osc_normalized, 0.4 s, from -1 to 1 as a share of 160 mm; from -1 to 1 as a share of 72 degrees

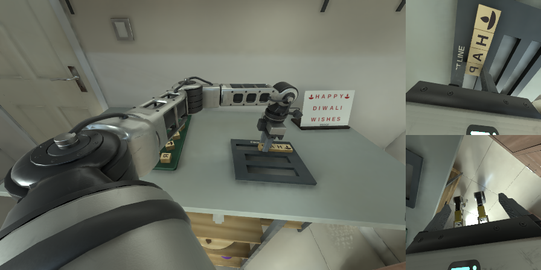R 386 -116 184, 0 0 -100, 0 -100 0, 110. L 535 236 35, 0 0 -100, -68 -73 0, 33. Base. Head 52 37. Camera 93 68 394, 49 63 -61, 79 -62 0

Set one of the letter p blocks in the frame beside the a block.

[0.000, 0.000, 0.000, 0.000, 0.000, 0.000, -1.00, 0.001, -0.001, 0.003, 0.000, 0.000, 0.000, 0.20, 0.000, 0.000, 0.000, 0.000, 0.000]
